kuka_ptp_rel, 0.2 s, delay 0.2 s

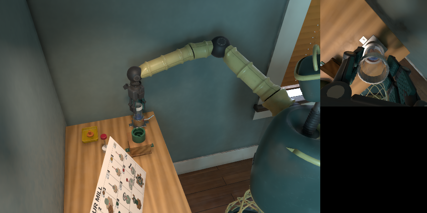R joints 118 25 55 78 119 76 65, 882 -129 132, 1 0 -100, -40 -92 0, 52. Torso joints 546. Base. Camera 294 883 1099, 31 -71 -64, -92 -40 0

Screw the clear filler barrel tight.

PTP_REL {A1 0.71, A2 -0.64, A3 -1.54, A4 -0.20, A5 1.37, A6 -0.74, A7 10.28}
GRIP(42.6)
